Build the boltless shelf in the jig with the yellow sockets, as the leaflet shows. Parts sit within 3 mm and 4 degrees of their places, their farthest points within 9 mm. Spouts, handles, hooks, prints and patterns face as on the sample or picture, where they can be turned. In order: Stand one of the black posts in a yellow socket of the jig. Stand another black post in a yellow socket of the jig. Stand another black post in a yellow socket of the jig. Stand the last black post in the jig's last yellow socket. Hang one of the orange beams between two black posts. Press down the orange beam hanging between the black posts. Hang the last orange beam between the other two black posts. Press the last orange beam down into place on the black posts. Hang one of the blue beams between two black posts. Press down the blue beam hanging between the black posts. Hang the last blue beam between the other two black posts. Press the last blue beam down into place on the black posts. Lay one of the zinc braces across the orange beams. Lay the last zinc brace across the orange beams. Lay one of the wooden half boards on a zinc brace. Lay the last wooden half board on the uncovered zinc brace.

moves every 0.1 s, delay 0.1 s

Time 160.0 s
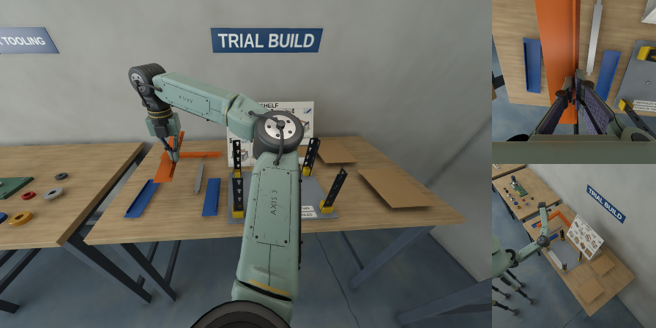C537 R438576377495600508598503519002e517539329 E496538

R541464514511483505500
R543466514512483505500
R543466514513483504500
R543467514514484503500
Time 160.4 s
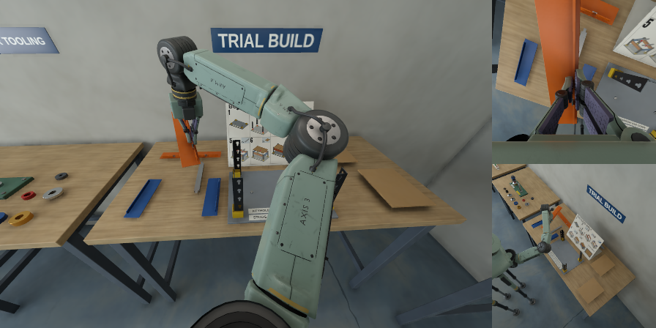C537 R453564382486597519591505541002e530537324 E496538

R544467514517483503500
R546469514519483502500
R547471513520484500500
R547473513522484498500
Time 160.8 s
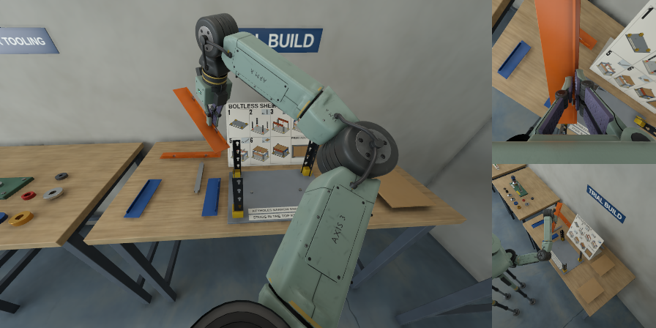C537 R472551387476589538578494562002e545539315 E496538

R546475512524485497500
R548478511526486495500
R548482509527488493500e536529473
R546486507528490491500
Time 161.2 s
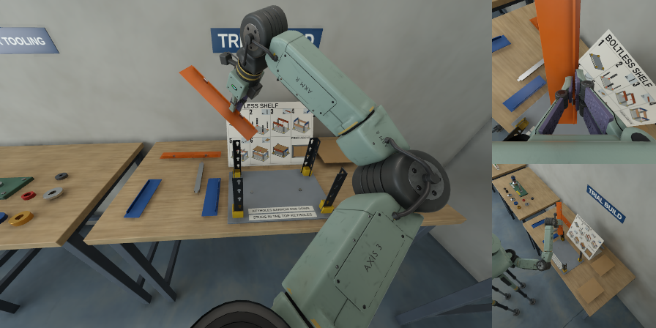C537 R492541392471574561562466570002e561546304 E496538

R543489505527492490500
R543492504527494487500
R542494502526496486500
R541497500526498485500
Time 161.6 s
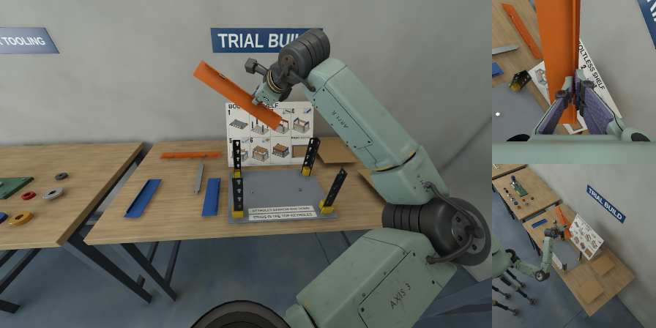C537 R512537394475547585544427553002e576563289 E496538

R540499499525500484500
R539501498524502482500
R538503496523504481500
R535507495520505482500
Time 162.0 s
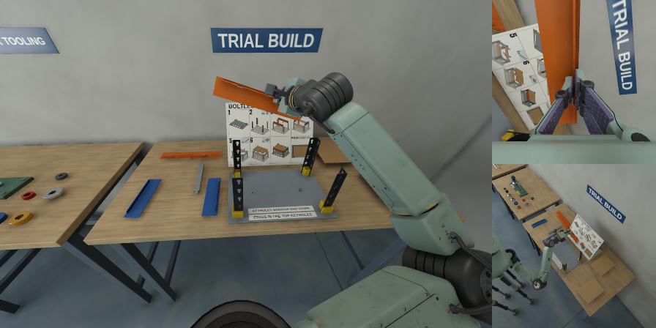C537 R528537393485520597522405523002e582577276 E496538

R533512495519506483500
R525522496514505487500
R518533497510503490500
R510542498505502495500
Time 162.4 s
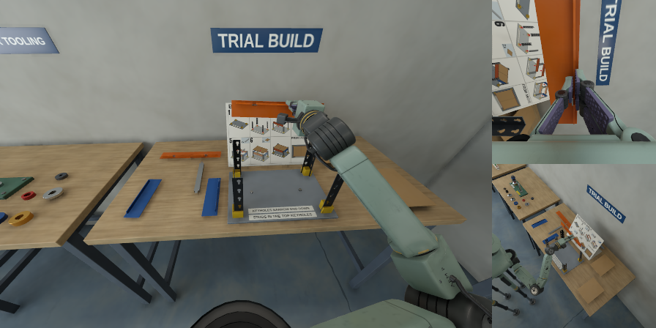C537 R538544391494503600503400503002e584590268 E496538

R504545499502501499500
R500544500
R500540500
R500534500
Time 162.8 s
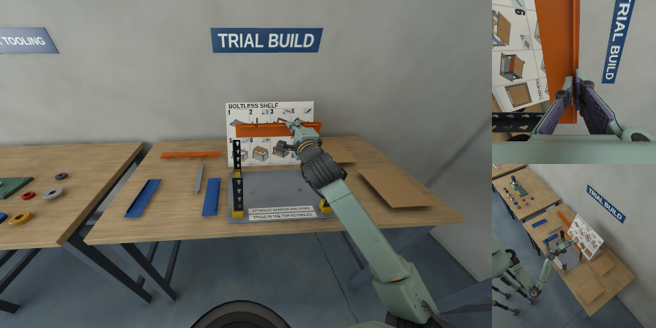C537 R540564391495500600500400500002e579612261 E496538

R500530500
R500526500
R500523500
R500517500
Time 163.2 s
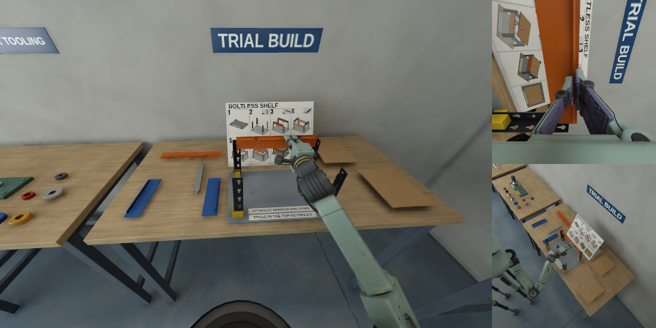C537 R540575391495500600500400500002e575621258 E496538

R500511500
R500505500
hold
hold
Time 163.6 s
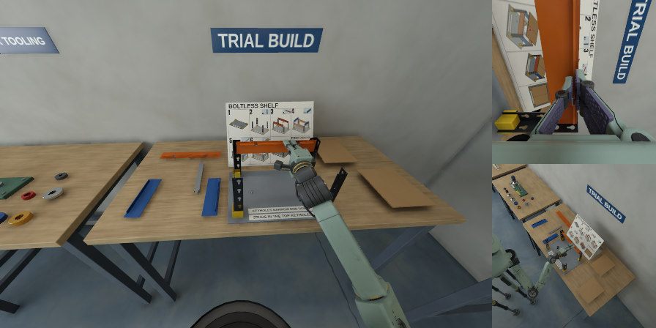C537 R540579391495500600500400500002e574623257 E496538

R500501500503500500500
R499502500505500500500
R499502501505500500500
R499500502503499501500e493511502
R499500502502499501500
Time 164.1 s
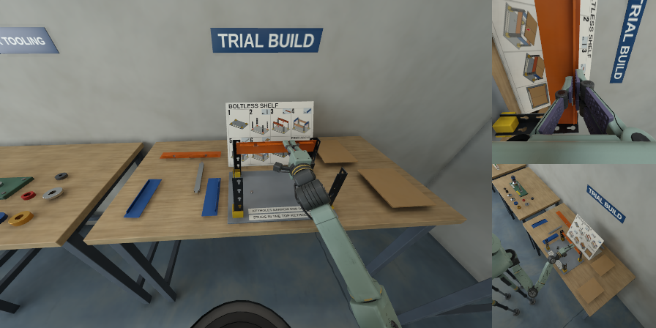C537 R540579391495495600500400495002e571628257 E496538

hold
hold
hold
R501500501
R500499502500501500500
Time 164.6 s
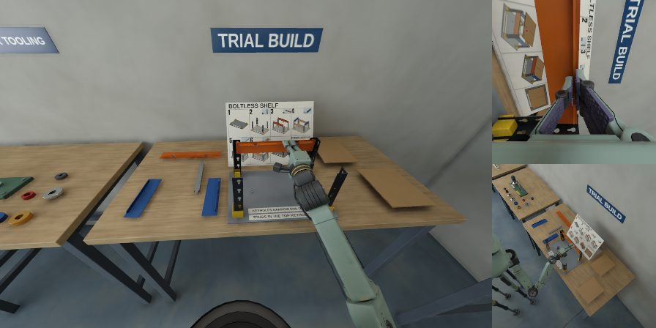C537 R540579392494493600500400493002e570629257 E496538

R500499503
R499499504
R500500504502500500500
R501500503e493509503
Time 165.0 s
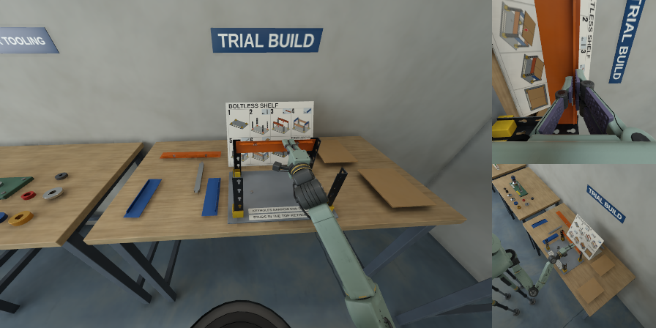C537 R540579393495494600500400494002e570629259 E496538

R502500502e491512504
R502500503e492510505
R501500505e495505506
R500500508
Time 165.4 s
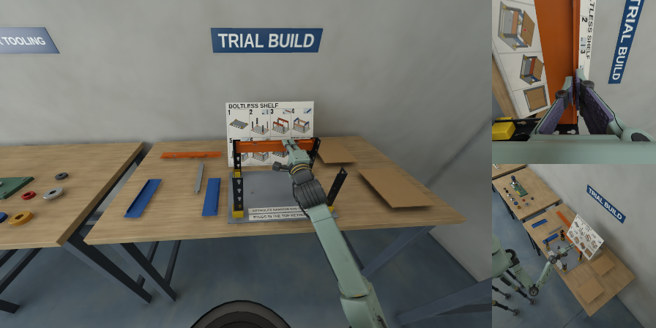C537 R540579393495493600500400493002e567632260 E496538

R500500510500501500500
R500500510500501500500
R501500510
hold
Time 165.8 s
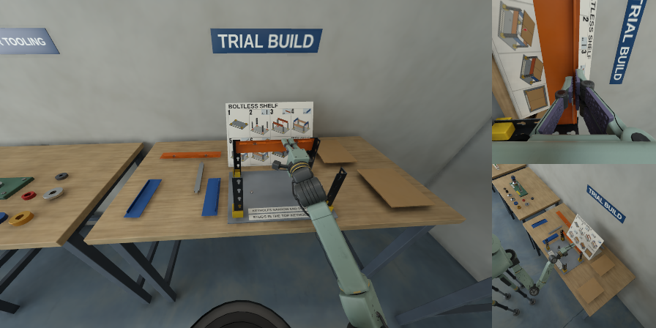C537 R539579395495495600500400495003e568632262 E496538

hold
R501502509499500501500
R501504508497500501500
R501507507496500501500
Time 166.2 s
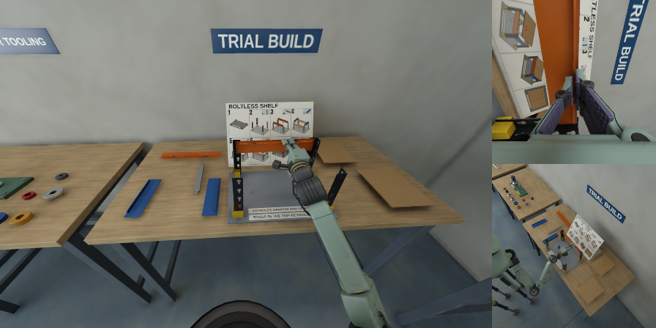C537 R540579395495497600500400497003e569630262 E496538

R501511506496500502500
R501514505496500502500
R500517505495500502500
R500519504
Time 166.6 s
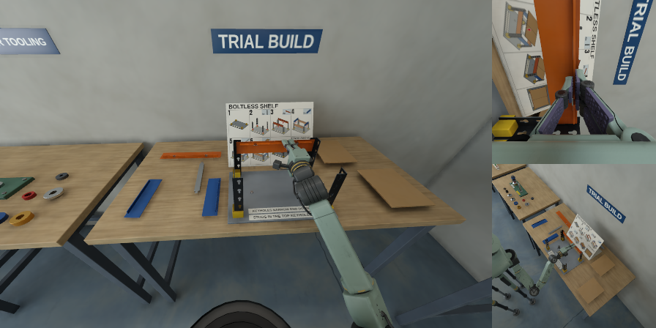C537 R540580394495499600500400499003e570629262 E496538

R500520504494500503500
R500521504
hold
hold
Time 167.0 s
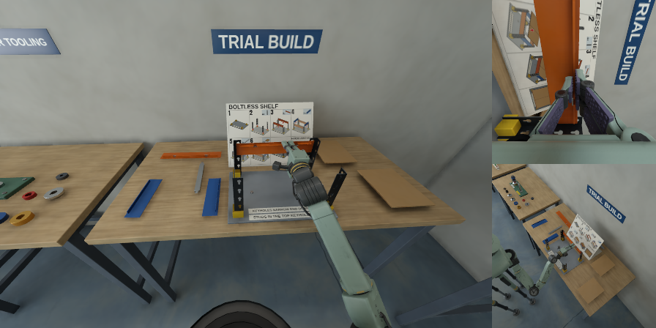C537 R540581394495499600500400499003e569630261 E496538

hold
R501511503496500502500
R501508501497500502500
R501504500498500501500
R501501499
